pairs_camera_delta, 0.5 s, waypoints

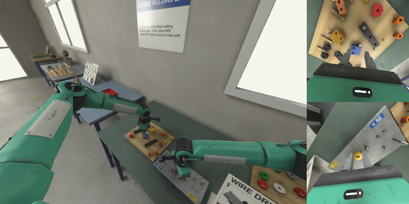R 126 365 564, 0 84 55, -21 -54 82, 27. L -56 225 795, 1 84 55, -29 53 -80, 44. Base. Camera 688, 0 -84 -55

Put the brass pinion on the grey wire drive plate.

R: position x=+0 y=+8 z=+5 rotation rx=+0.0 ry=+0.0 rz=+0.0 grip=-10 | L: position x=+0 y=+0 z=+0 rotation rx=+0.0 ry=-0.1 rz=+0.1 | base forward=+0 left=+0 turn_left=+0.0
